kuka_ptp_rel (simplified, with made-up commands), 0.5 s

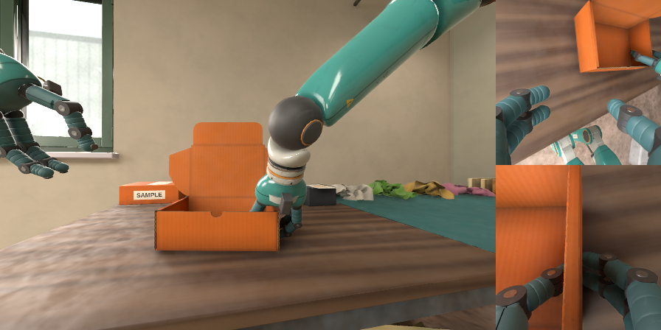R joints 143 46 -121 119 -121 54 25, 540 -54 23, 56 4 -83, 4 -100 -2, 5, tips 0 -12 144, 12 10 146, -12 10 145. L joints 88 119 -52 124 -49 55 -68, 439 281 177, 30 -50 -81, -15 -87 47, 60, tips 0 40 145, 12 -38 147, -12 -38 146. Torso joints 366. Base. Head 0 0. Camera 182 0 161, 100 0 0, 0 -100 0

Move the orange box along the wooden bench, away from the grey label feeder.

R: PTP_REL {A1 0.04, A2 -0.10, A3 0.04, A4 0.01, A5 0.06, A6 0.08, A7 0.05}
R: GRIP(0.4)
R: SET_index({index_x 0.0, index_y 1.4, index_z 1.1})
R: SET_middle({middle_x 0.0, middle_y -1.3, middle_z -0.3})
L: PTP_REL {A1 0.03, A2 0.23, A3 -0.12, A4 0.03, A5 0.24, A6 -0.05, A7 -0.28}
L: GRIP(60.9)
SET_base({forward 67.5, left -18.4, turn_left 15.88})
